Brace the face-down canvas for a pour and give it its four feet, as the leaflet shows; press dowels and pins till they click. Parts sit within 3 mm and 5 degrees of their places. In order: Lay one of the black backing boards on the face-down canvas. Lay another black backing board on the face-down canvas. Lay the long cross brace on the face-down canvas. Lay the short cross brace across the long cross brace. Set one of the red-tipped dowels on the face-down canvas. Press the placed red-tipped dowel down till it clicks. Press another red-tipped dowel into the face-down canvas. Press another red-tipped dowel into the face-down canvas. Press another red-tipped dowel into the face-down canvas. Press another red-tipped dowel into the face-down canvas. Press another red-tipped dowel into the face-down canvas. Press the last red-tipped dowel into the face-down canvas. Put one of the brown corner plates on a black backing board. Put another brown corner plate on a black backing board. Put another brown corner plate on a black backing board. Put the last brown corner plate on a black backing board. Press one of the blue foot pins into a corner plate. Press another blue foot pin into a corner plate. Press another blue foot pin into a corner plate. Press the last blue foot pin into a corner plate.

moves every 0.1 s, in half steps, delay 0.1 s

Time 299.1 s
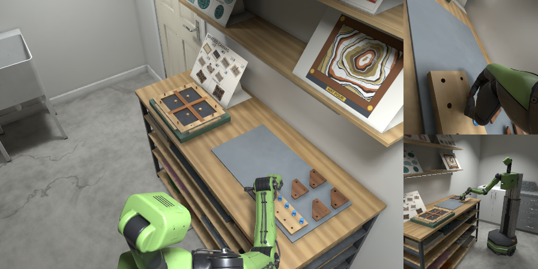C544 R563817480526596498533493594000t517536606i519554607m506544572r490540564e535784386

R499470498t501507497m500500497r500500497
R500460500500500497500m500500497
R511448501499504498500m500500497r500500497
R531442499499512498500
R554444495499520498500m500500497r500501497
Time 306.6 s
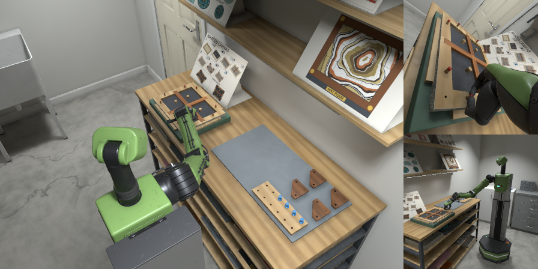C544 R470808590522597508502491600000t517536606i519554607m506545563r490544556e478769491

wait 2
Rt502510495i502490494
Rt500500499i500499500
Rt500498500i500501500
Rt500497500i500503500
Rt500496502i499504500
Rt500494501i499509500m500499503r500499502
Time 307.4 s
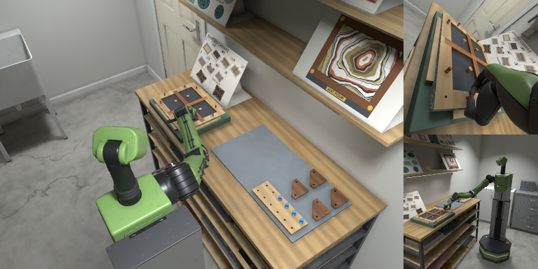C544 R470808590523597508502492600002t517533606i519557608m506545563r490544556e478769491

R500498500t501497500m500499507r500499505
Ri500505500m500499509r500499505
Ri500501500r500499505
Rm500500505r500499504
R500494500r500498504
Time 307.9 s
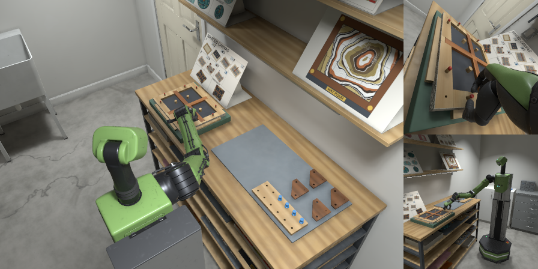C544 R470808590523597508502492600008t518530606i518564608m506543572r490542562e478769491

R500486500
R500484498r500499502
R500492498500500500500
hold
hold
hold
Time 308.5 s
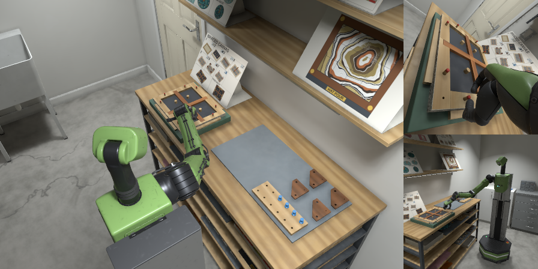C544 R470806590523597508502491600008t518530606i518564608m506543574r490540566e479769491

R500488500
R500474500500502500500
R510464497500506500500
R521462493500512502500
R535468489501522506500
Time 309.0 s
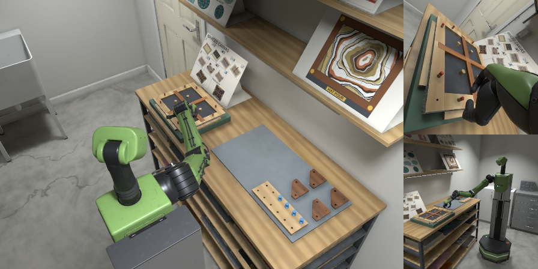C544 R472800589523597507506491599008t518530606i518564608m506543574r490540566e479768492

R546478483499532510500
R553490478499534510500
R551496475499534508500
R549498475499534508500
R547500475499536508500
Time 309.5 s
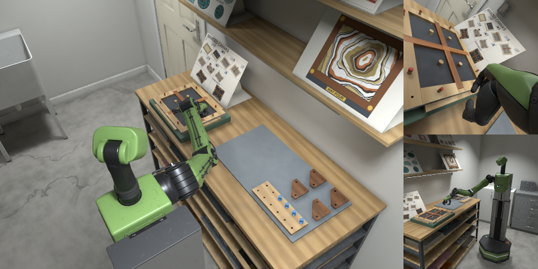C544 R484796584516599501535493593008t518530606i518564608m506543574r490540566e487767491

R547502475499536508500
R545502475499536506500
R543504476499534506500
R541504474499534506500
R539504474501536504500
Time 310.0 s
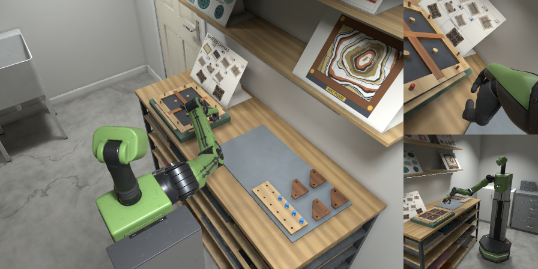C544 R497797576508600496567497574008t518530606i518564608m506543574r490540566e494766489

R537504475501536504500
R535506475501536504500
R533506477501536504500
R533504477501536504500
R531504477500536502500
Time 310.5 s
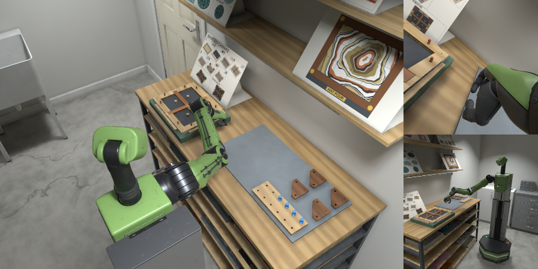C544 R505798571503600496587499550008t518530606i518564608m506543574r490540566e497765488

R529504476502536502500
R529504476502536502500
R527504476502534500500
R525504476502534500500
R525504476502536500500
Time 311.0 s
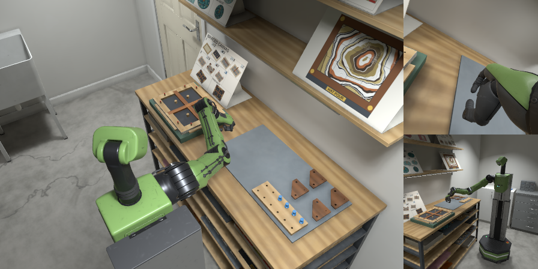C544 R513800564500600498598500518008t518530606i518564608m506543574r490540566e500763488

R523504479502536500500
R521504479502536500500
R519502479502534498500
R512500486500520498500
R503500493500506500500
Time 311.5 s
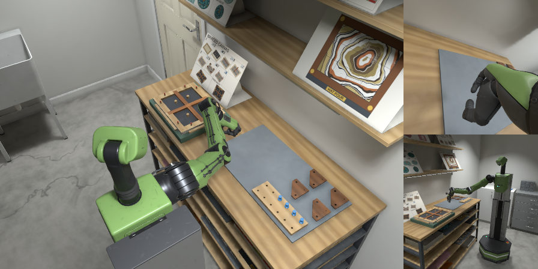C544 R519801559500600500599500485008t518530606i518564608m506543574r490540566e500762489

hold
hold
hold
Rt500497505i499504506m500500505
R500500500500500500500t500486514i498517515m499501520
Rt501474518i501532517m498529545
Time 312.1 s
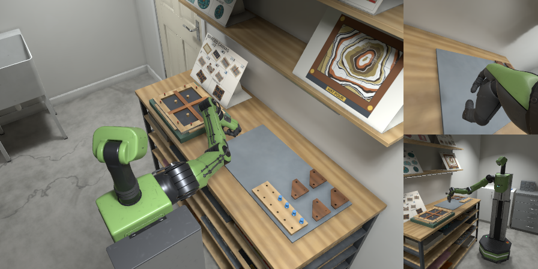C544 R519801559500600500599500484015t518526612i517570616m506543581r490540566e500762489

Rt499465512i503534509m500555545
Rt498471503i507523501m501554528
Rt497483498m502535506
Ri504504499m501517500
hold
